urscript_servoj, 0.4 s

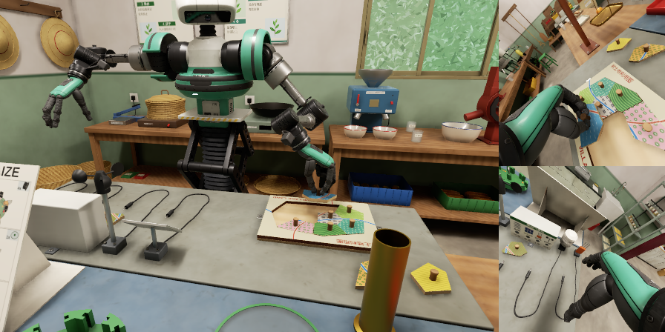R joints 74 89 -71 131 58 -70 60, 431 -317 264, 1 1 -100, 98 -21 0, 96, tips 15 -12 123, 21 106 124, 4 106 125, -13 107 122, -28 104 102. L joints -1 44 0 109 6 -106 97, 380 480 91, 2 3 -100, 4 -100 -3, 7, tips 15 -33 124, 24 -55 126, 7 -55 126, -10 -40 63, -22 -40 57. Torso joints 316. Base. Camera 1165 492 445, -90 -26 -35, -27 96 -1
servoj([1.3002, 1.5449, -1.2380, 2.2923, 1.0184, -1.2158, 1.0533]) # right
rq_move(0) # right
set_thumb([0.015, -0.012, 0.123]) # right
set_index([0.021, 0.106, 0.124]) # right
set_middle([0.004, 0.106, 0.125]) # right
set_ring([-0.013, 0.107, 0.122]) # right
set_little([-0.028, 0.104, 0.102]) # right
servoj([-0.0103, 0.7698, 0.0004, 1.9045, 0.0974, -1.8560, 1.6918]) # left
rq_move(236) # left
set_thumb([0.015, -0.033, 0.124]) # left
set_index([0.024, -0.055, 0.126]) # left
set_middle([0.007, -0.055, 0.126]) # left
set_ring([-0.010, -0.040, 0.063]) # left
set_little([-0.022, -0.040, 0.057]) # left
set_torso([0.316])
set_base([0.000, 0.000, 0.0000])

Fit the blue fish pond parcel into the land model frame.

servoj([-0.0230, 0.7032, 0.0242, 1.8365, 0.0479, -1.9186, 1.8098]) # left
rq_move(245) # left
set_thumb([0.015, -0.035, 0.124]) # left
set_index([0.023, -0.054, 0.125]) # left
set_middle([0.007, -0.054, 0.125]) # left
set_little([-0.021, -0.040, 0.057]) # left
